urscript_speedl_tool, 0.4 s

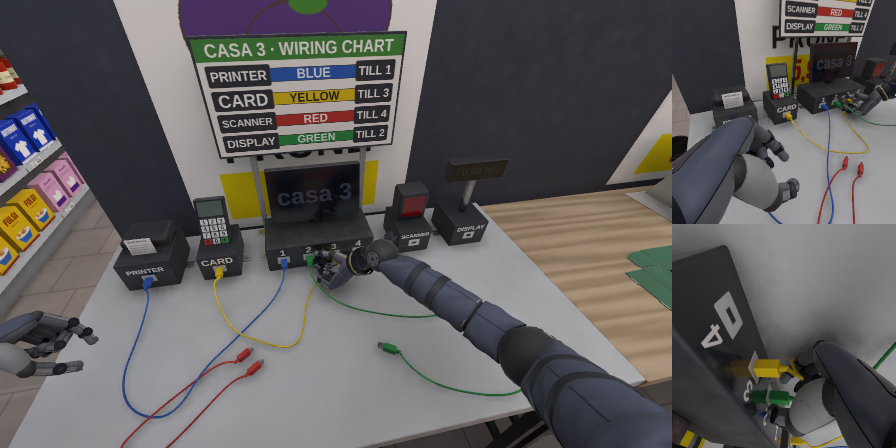R -49 588 550, -82 11 56, 2 99 -17, 16, tips 15 25 124, 15 69 125, 6 43 74, -10 40 66, -21 39 60. L -406 454 227, 64 76 11, 4 11 -99, 13, tips 14 -27 124, 15 -67 125, 7 -44 74, -10 -40 66, -21 -39 59. Base. Head -12 40. Camera 631, 0 64 77, 100 0 0

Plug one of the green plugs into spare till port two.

speedl(in_tool([-0.015, -0.062, -0.046, 0.11, 0.04, 0.32]), a=5) # right
rq_move(213) # right
set_thumb([0.000, 0.000, 0.000]) # right
set_index([0.000, 0.000, 0.000]) # right
set_middle([0.000, 0.000, 0.000]) # right
set_ring([0.000, 0.000, 0.000]) # right
set_little([0.000, 0.000, 0.000]) # right
speedl(in_tool([0.000, 0.000, 0.000, 0.00, 0.00, 0.00]), a=5) # left
rq_move(220) # left
set_thumb([0.000, 0.000, 0.000]) # left
set_index([0.000, 0.000, 0.000]) # left
set_middle([0.000, 0.000, 0.000]) # left
set_ring([0.000, 0.000, 0.000]) # left
set_little([0.000, 0.000, 0.000]) # left
set_base([0.000, 0.000, 0.000])
set_head([0.00, 0.00])
